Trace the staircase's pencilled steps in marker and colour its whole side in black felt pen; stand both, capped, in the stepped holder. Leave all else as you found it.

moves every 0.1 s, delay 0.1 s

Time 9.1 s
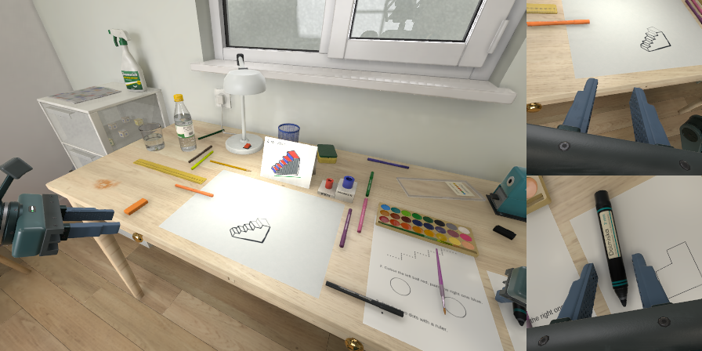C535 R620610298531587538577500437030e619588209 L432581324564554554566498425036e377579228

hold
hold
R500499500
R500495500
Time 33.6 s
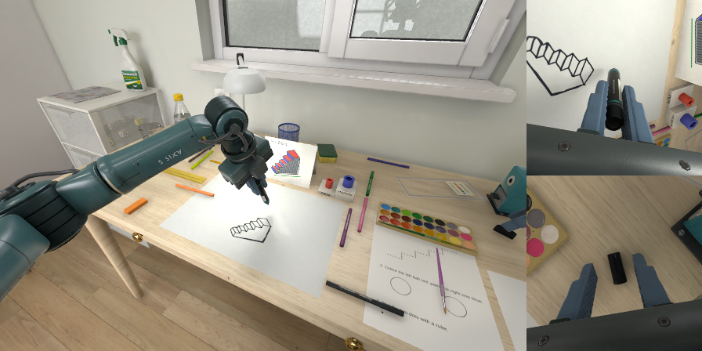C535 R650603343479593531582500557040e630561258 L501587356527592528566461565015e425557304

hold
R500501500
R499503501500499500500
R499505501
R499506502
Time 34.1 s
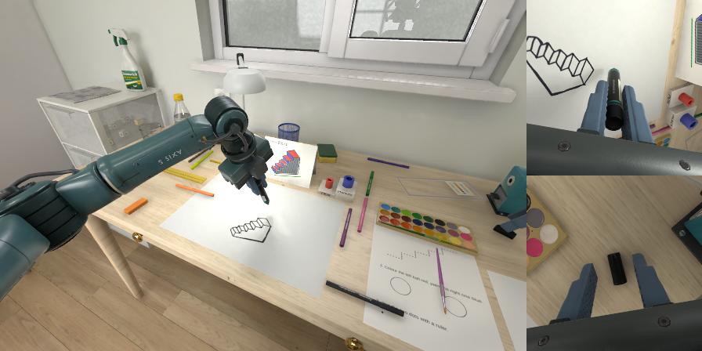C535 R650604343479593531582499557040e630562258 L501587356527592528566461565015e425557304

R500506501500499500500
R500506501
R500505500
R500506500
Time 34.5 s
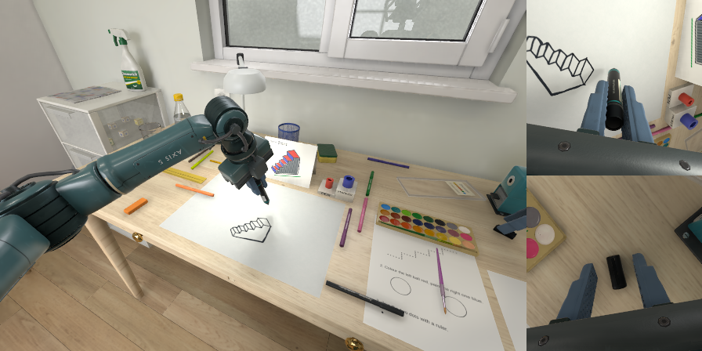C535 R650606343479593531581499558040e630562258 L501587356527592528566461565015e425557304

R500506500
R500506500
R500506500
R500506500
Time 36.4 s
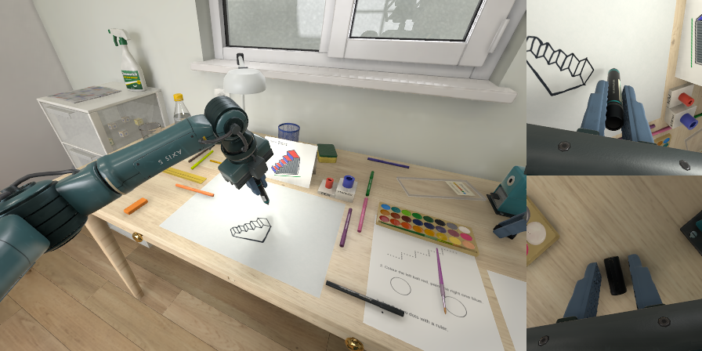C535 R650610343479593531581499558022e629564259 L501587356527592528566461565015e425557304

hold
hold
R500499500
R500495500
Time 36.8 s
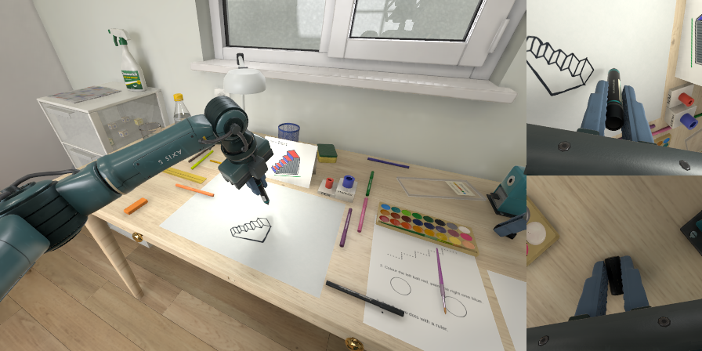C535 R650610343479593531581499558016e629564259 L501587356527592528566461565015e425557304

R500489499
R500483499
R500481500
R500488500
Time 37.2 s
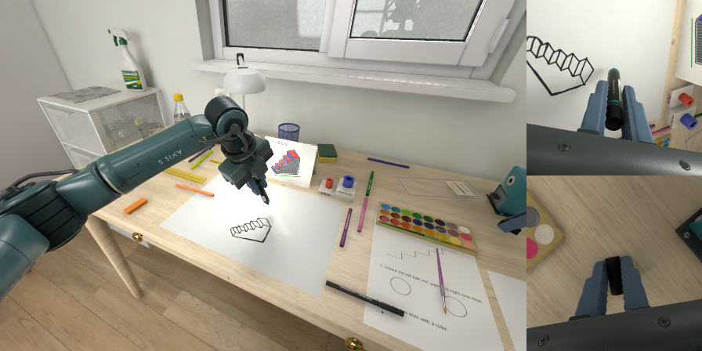C535 R650604343479593531581499558016e630562259 L501587356527592528566461565015e425557304

hold
R500500500
R500500500
R499499500500501500500 L500499499
R494496498499503502500 L502496497502503501500
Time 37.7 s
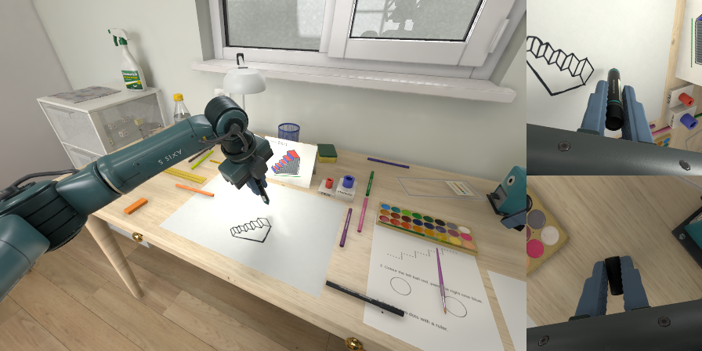C535 R650603343479593531581499558016e630561258 L501587356527592528566461565015e425557304

R488492496498506505500 L505492493505506502500
R478486493497512509500 L510485488509511503500
R469479491497517512500 L514479482513516504500
R461473489496521515500 L518472477516520506500
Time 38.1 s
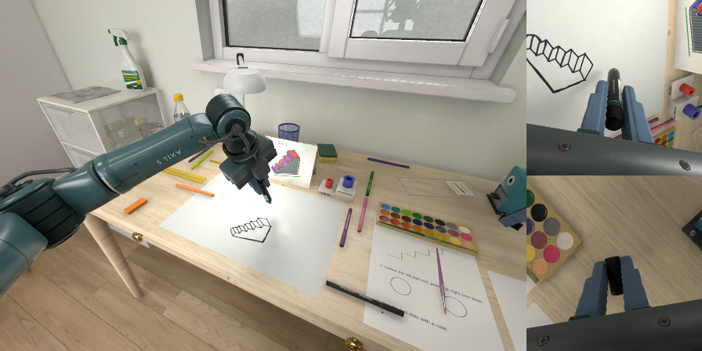C535 R645600342476592531586506550016e631561255 L504584353527591532572459556015e425555304

R455469487495523518500 L520469474518523507500
R453468487494525519500 L522468473518524507500
R452467486494526520500 L523467472519524507500
R452467486494526520500 L523466471519524507500
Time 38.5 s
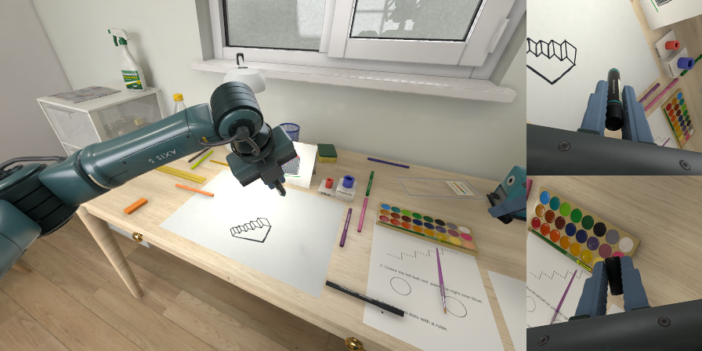C535 R625586336465587535594533513016e636553242 L513569342532582546589457514015e426547305

R452467487494526520500 L523466471519525507500
R451467487494527520500 L524466470520525507500
R451467487494527520500 L524466470520525507500
R453468486494527519500 L524466470519525507500
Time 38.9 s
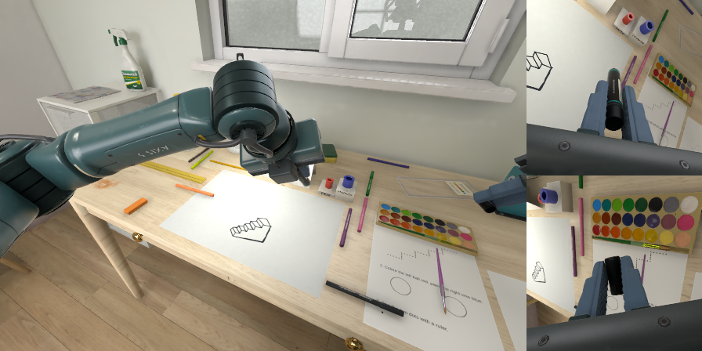C535 R606573331457579544579556476016e637532231 L522556329542572555590468471015e429539306

R453467486494527520500 L524465470519525507500
R454468486494527520500 L524466469519525507500
R455468487494527519500 L524467469519525507500
R455468487494526519500 L524468469519524507500
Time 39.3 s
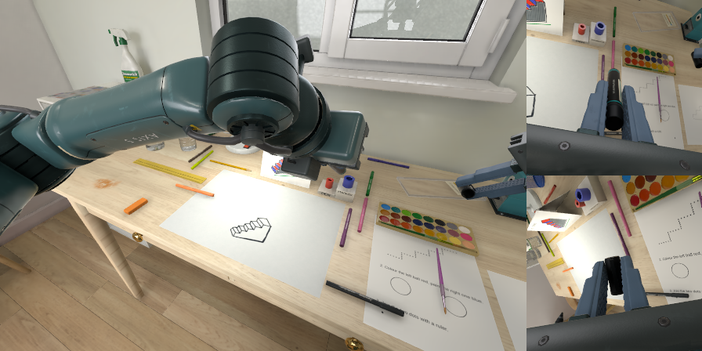C535 R589561326456572553551569449016e634519224 L531543318554562557578487439015e433532306

R457470487495525518500 L523469470518523506500
R463474489495522516500 L523475475516520506500
R471481491496517513500 L520483483512516504500
R481487495497511509500 L518491492508511503500
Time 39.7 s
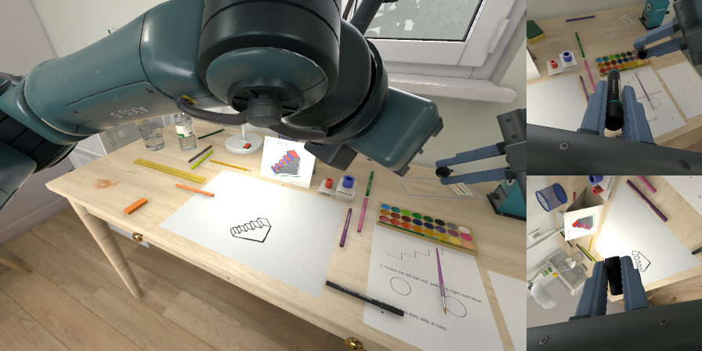C535 R572549321459566563512572432016e624500218 L540531306566554552555513417015e438523305

R490493497499506505500 L513498499505506501500
R496497499500503502500 L510502502
L506503503
L503502502
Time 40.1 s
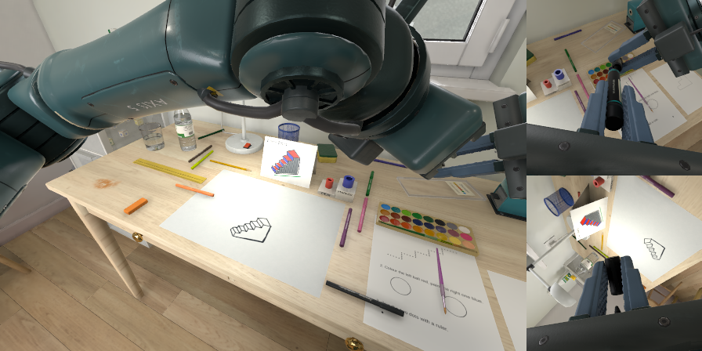C535 R566545319461564566498571430016e618493216 L546529304571551549545521413015e441522305

R501500500
hold
hold
hold
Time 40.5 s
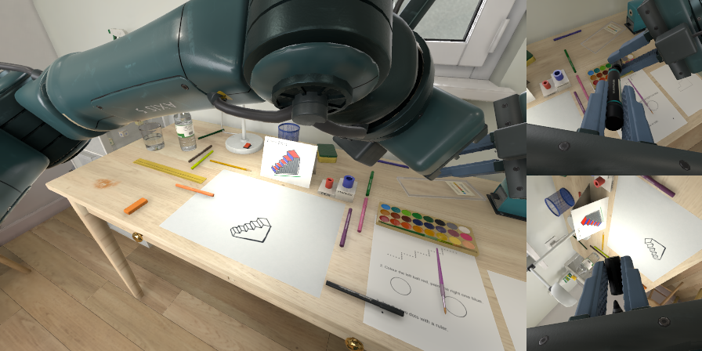C535 R566545319461564566498571430016e618493216 L547529305571551549545521413015e442522305

hold
L500499500
L500499499
L500499499
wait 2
L501503499
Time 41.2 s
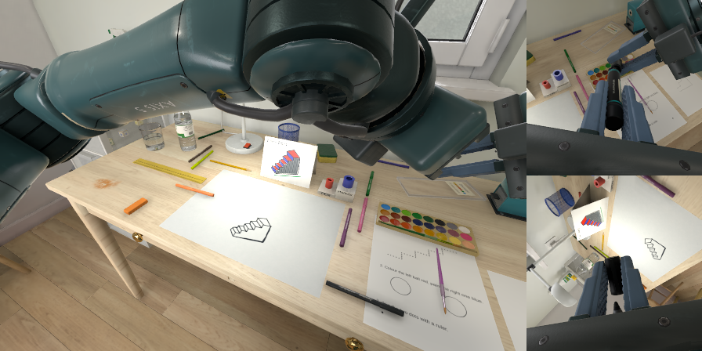C535 R566545319461564566498571430016e618493216 L547529305571551549545521413015e442522305

L503506499
L507507502
L510507505
L510507506
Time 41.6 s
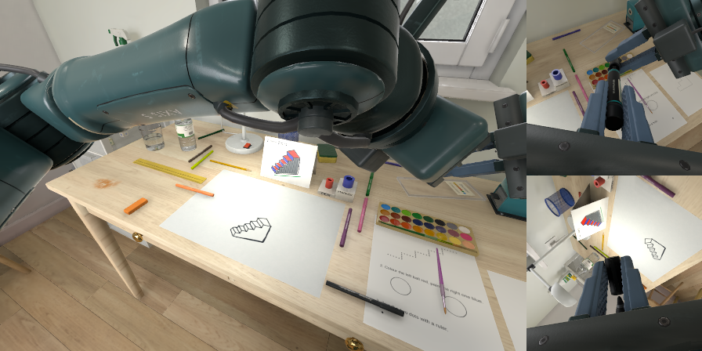C535 R566545319461564566498571430016e618493216 L549531305571551549545521413015e444523305

L509507507
L509507507
L510507507
L509507507
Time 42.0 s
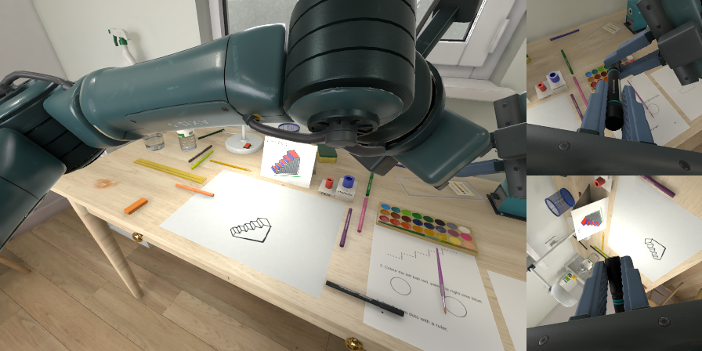C535 R567545319462564566498571430016e618492216 L553534307571551549545521413015e447525306

L509507507500500500500
L508507506
hold
hold
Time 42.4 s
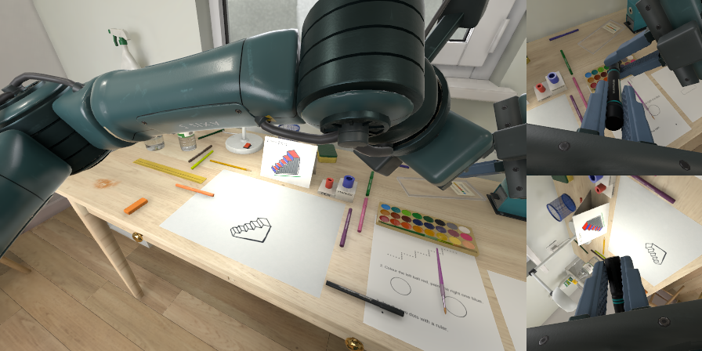C535 R568546320463565567497571430016e617492216 L554535308570552549545521413015e447525306

hold
L508507507
L509507507
L509508507
hold
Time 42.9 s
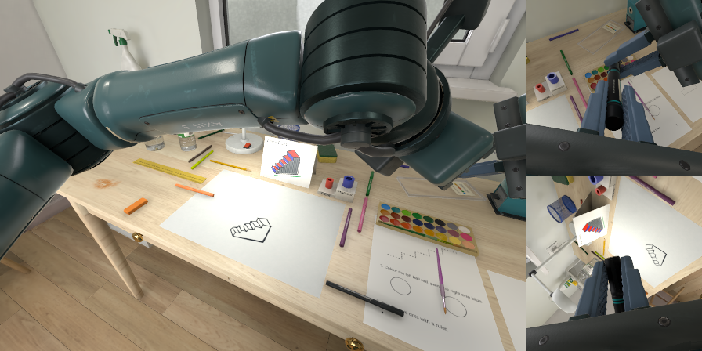C535 R569546320464565567497571430016e617491216 L554535308570552549545522413015e448525306

L508507507
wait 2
L509508508
L511509509
R490495495
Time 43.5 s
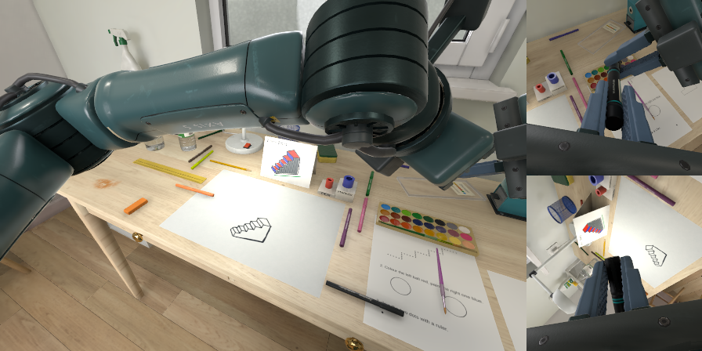C535 R569546320464565567497571430016e618492217 L555535309571552549544521413015e448525306

hold
hold
L503504503
L497499499e496496499
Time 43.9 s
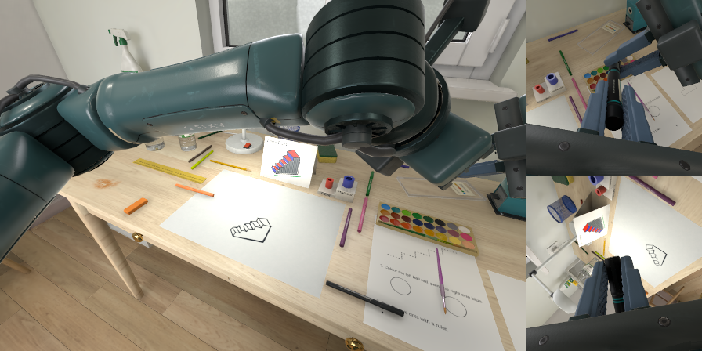C535 R569546320464565567497571430016e618492217 L555535309571552549544521413015e447525306

L495497497
L495496496
L497497498500500500500
hold
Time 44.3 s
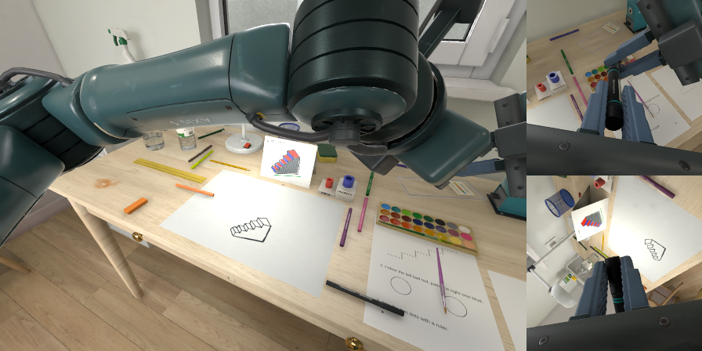C535 R566544319461564566498571430016e618493216 L552533307571551549545521413015e446523306

hold
hold
R500501500500500500514 L500500500
L501500500
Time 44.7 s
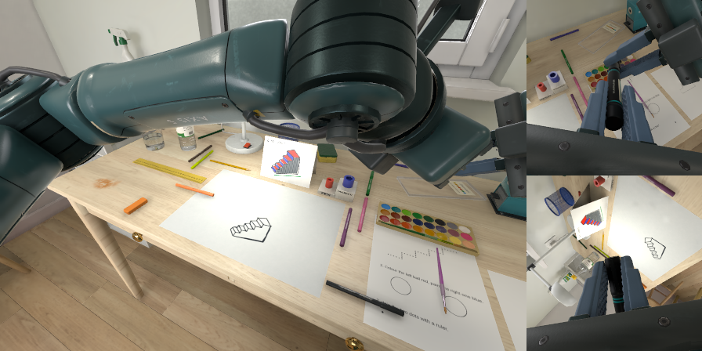C535 R566544319461564566497571430021e619493216 L552533307571551549544521413015e446523306

R500500500500497503500 L501501500
R500498500500493507500
R501497500501488513500
R501497499501483517500
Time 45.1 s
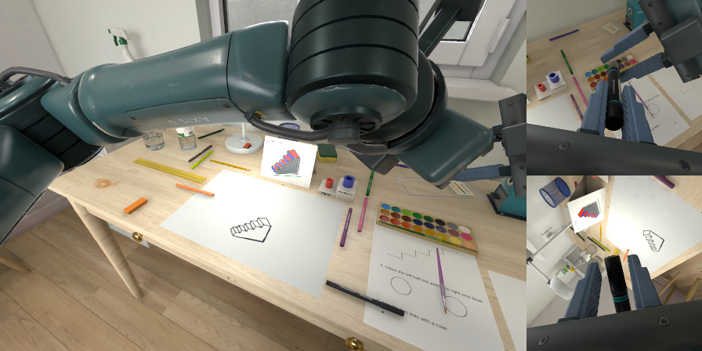C535 R566544319452561563497571430030e623499217 L552533307571551549545521413015e446523306

R499498498501479520500
R497498498501477522500
R497498498501477522500
R498497498501477522500
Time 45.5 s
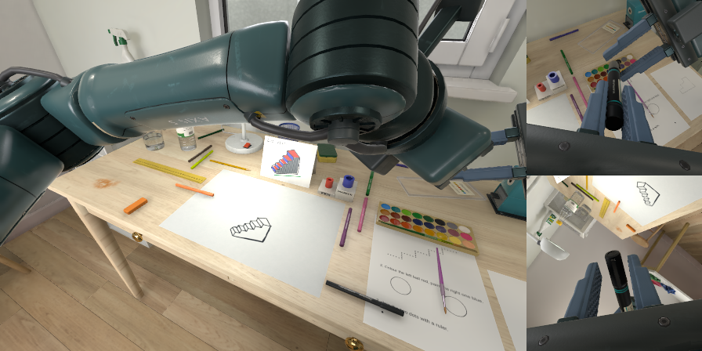C535 R565544318420541544497571430030e636527223 L552534307571551549545521413015e446523306

R499497498501477523500
R499498498501477523500
R499498498501477522500
R499498498501477522500
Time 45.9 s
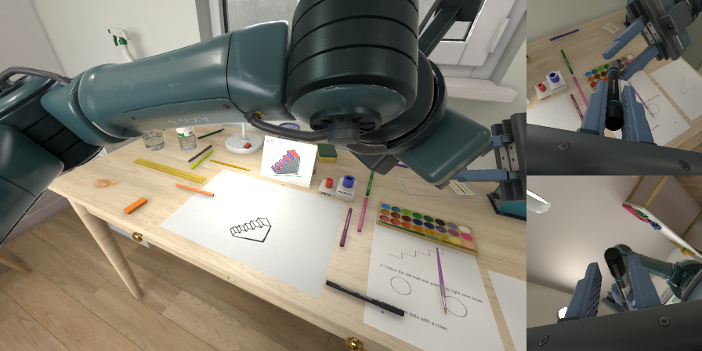C535 R565543317402511515498571430030e638541235 L552533307571551549545521413015e446523306

R499498498500478522500
R499499498500478522500
R499499498501478522500
R499499498501480520500
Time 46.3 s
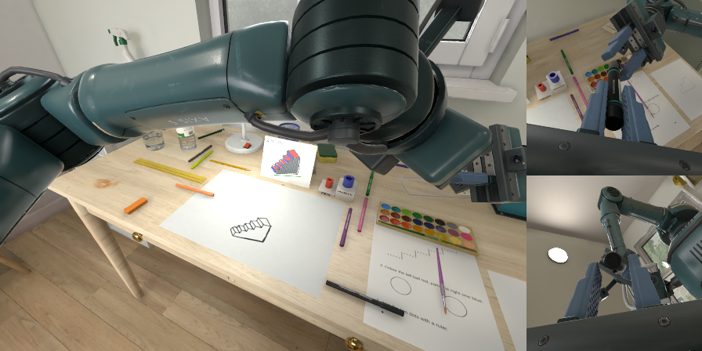C535 R564542317404479482497571430030e633557251 L552533307571551549545521413015e446523306

R500499498501484515500
R500499499500489510470
R500499500500495505500
hold
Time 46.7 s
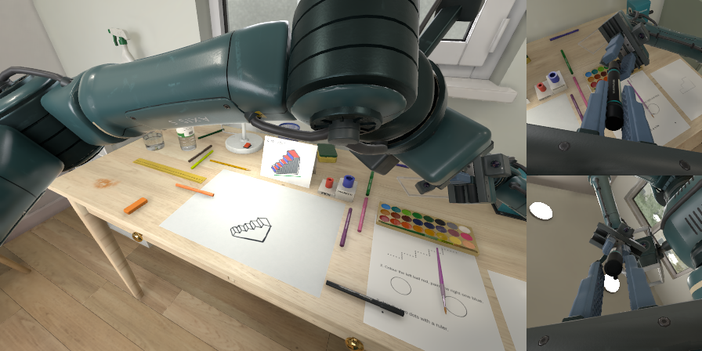C535 R564542316416461463498571430017e626569263 L552533307571551549545521413015e446523305

hold
hold
hold
L500501500499500500519
hold
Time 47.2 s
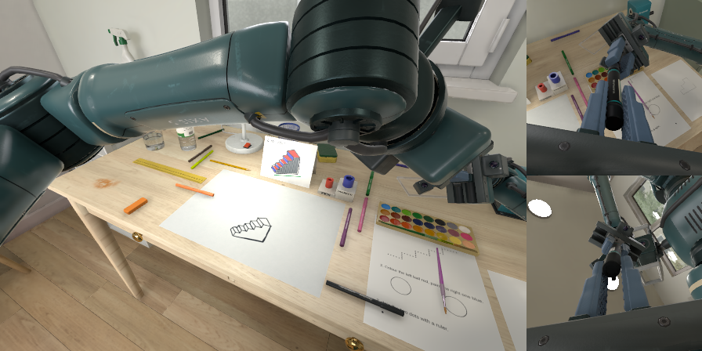C535 R564542316416461463498571430016e626568263 L552533307571551549545522413017e446523306

L500500500
hold
L497497498
L493494495
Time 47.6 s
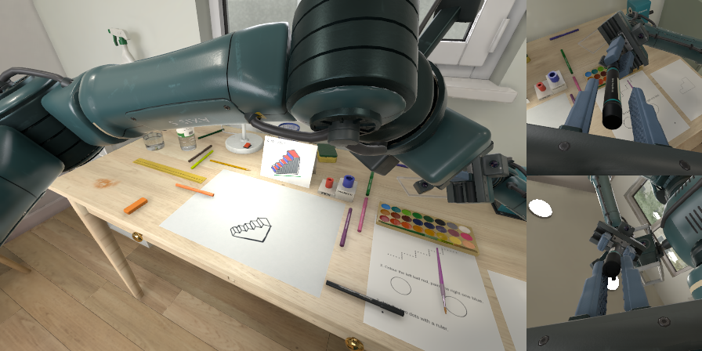C535 R564542316416461463497571430016e626568263 L552534307571551549545521413034e446523306

R499501501500500499500 L487491491
R499502504501501497500 L482487488
R497503509503502492500 L481486487
R496505516506503486500 L482486487
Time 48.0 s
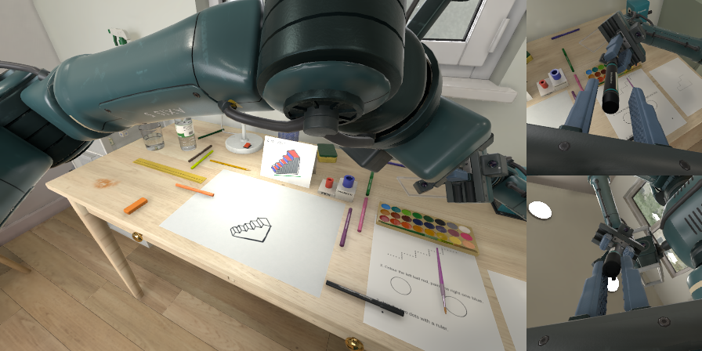C535 R564542317415463464498571430016e625568263 L548530304571551549545521413034e442522305

R494509524508505481500 L487491490
R493512532511507475500 L493494495
R493513536513508472500
R495513539515508470500 L499499500
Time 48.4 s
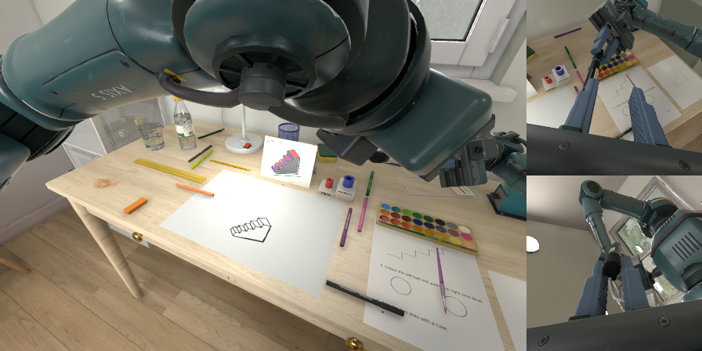C535 R561546328406496468517578440016e621561274 L542526300571551549545521413034e439519304

R496513538515507470500
R498512538515506469500
R499512538516505469500
R501512538516504470500
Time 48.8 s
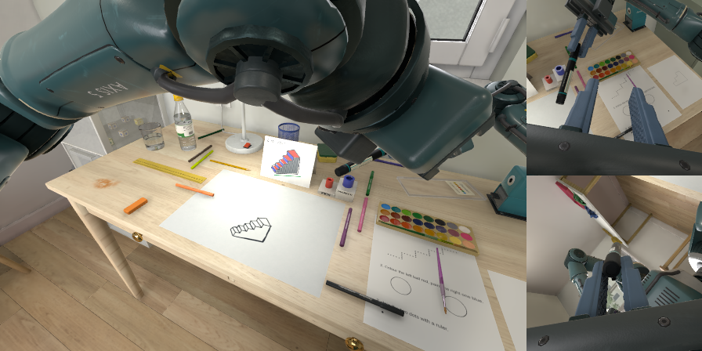C535 R560551342410537478543577452016e617553282 L542526300570551549545521413034e439519304

R502511538516504470500
R504510537516503469500
R505509537515502469500
R506509537514501468500
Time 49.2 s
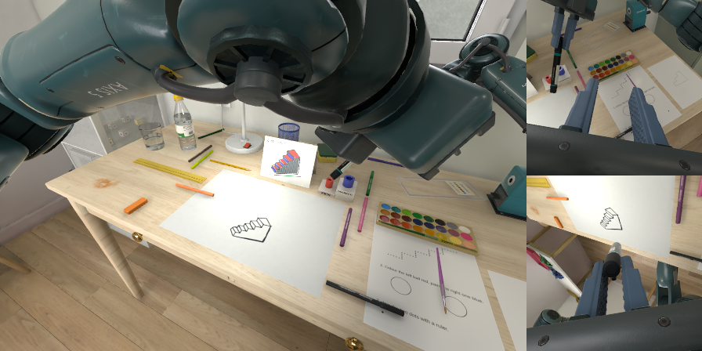C535 R561555359438579497575557467016e606539293 L542526300570551549545521413034e439519304

R506508537513500468500
R507507536513500468500
R507507532511500470500
R506510527509500474500
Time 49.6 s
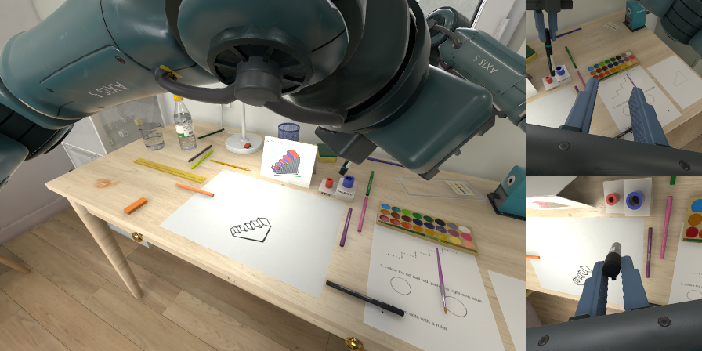C535 R565558374479597513594524474016e594530299 L542526300570551549545521413034e439519304

R505511521507500480500
R503513514504500487500
R502511507502500493500
R500510503
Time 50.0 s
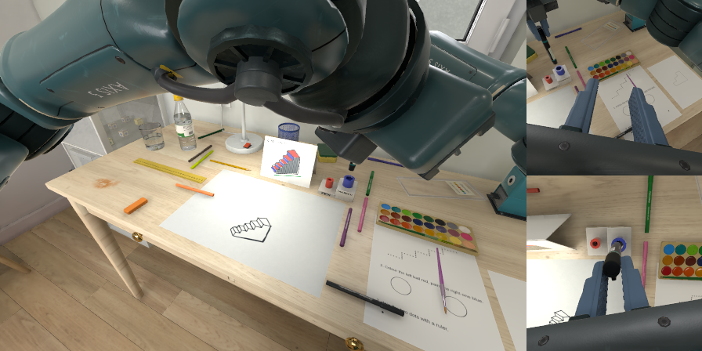C535 R567562381504598521597501475016e588529301 L542526300570551549545521413034e439519304

R500507501
hold
hold
hold
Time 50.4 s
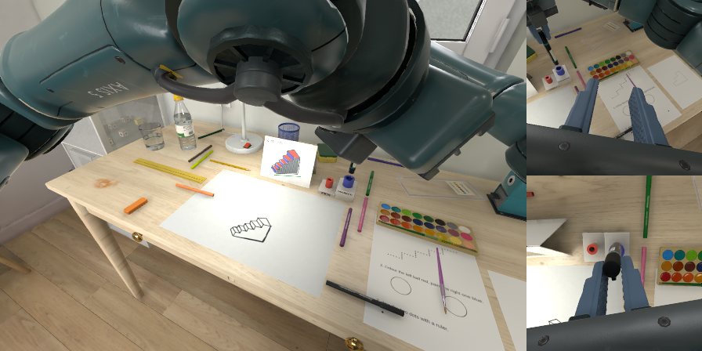C535 R567564382506597522597500475016e588530302 L542526300571551549545521413034e439519304

R499500498
R498500496
R497500495
R498501496
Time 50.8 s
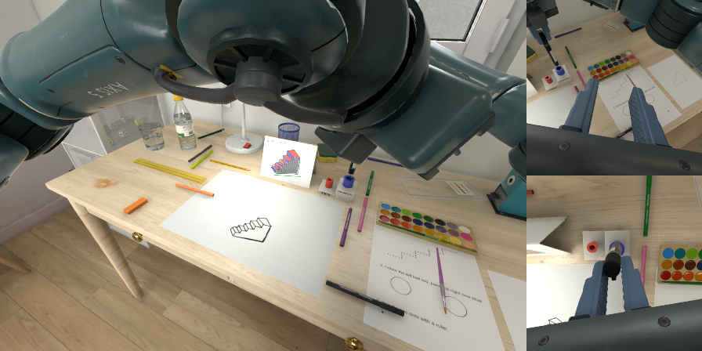C535 R566564381505597522597500475016e590530301 L542526300571551549545521413034e439519304

R499504497
R499506499
R499506499
R499505499
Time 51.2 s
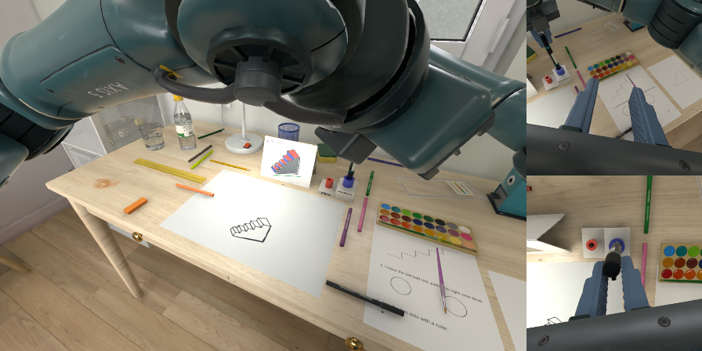C535 R565566380505598521597500475016e591532301 L542526300571551549545521413034e439519304

R500506499
R500506500
R500506500
R500506500
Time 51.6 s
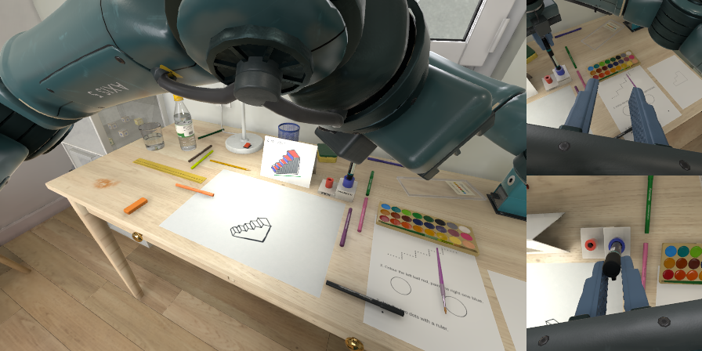C535 R565569380505598521597500475016e592533301 L542526300571551549545521413034e439519304

R500506500
R500506501
R500505501
R500506500
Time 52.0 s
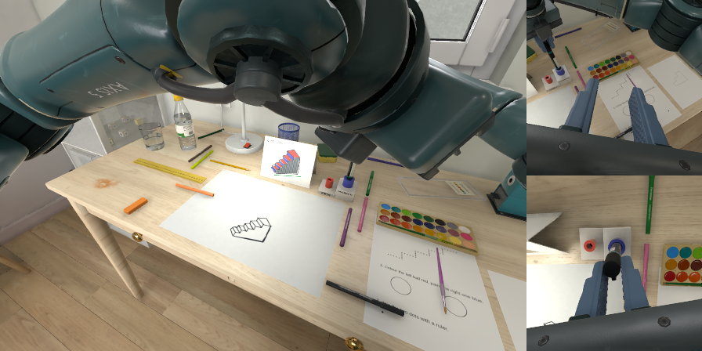C535 R565571380505598521597500475016e592534301 L542526300571551549545521413034e439519304

R500506500
R501506500
R500506500
R500506500
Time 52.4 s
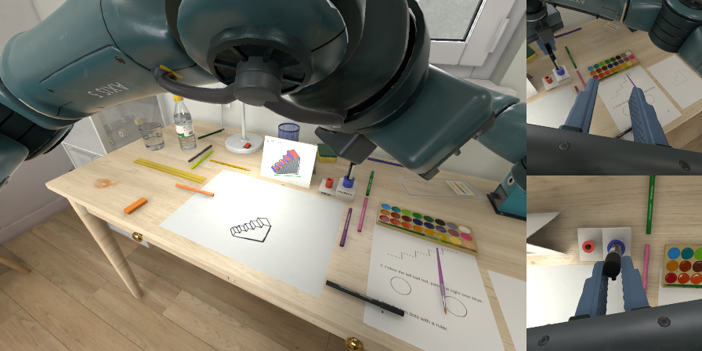C535 R566574380505598521597500475016e593535300 L542526300571551549545521413034e439519304

R500506500
R500500500
hold
R500500501
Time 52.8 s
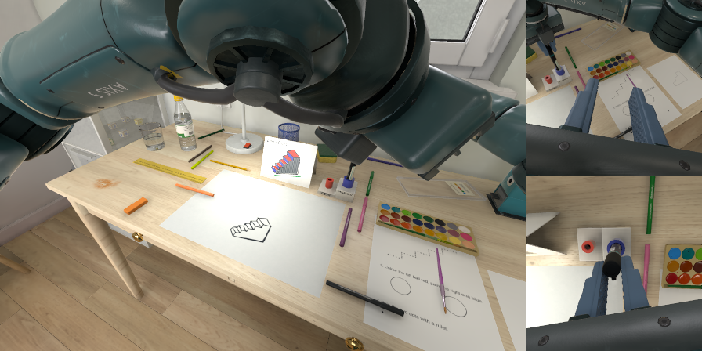C535 R566574380505598521597500475016e593535300 L542526300571551549545521413034e439519304

hold
hold
hold
R500500500500500500517
hold
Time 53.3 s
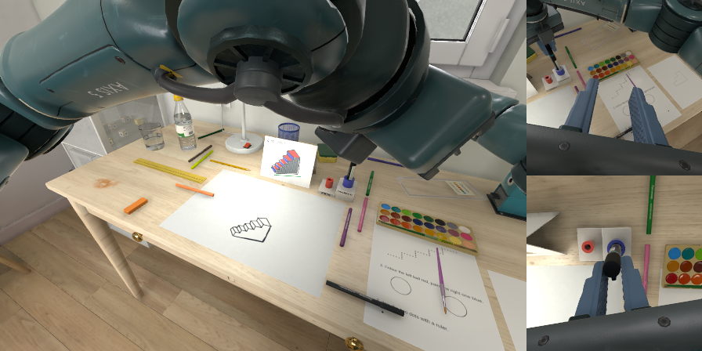C535 R566574380505598521597500475017e592535300 L542526300571551549545521413034e439519304

hold
hold
hold
R500497500
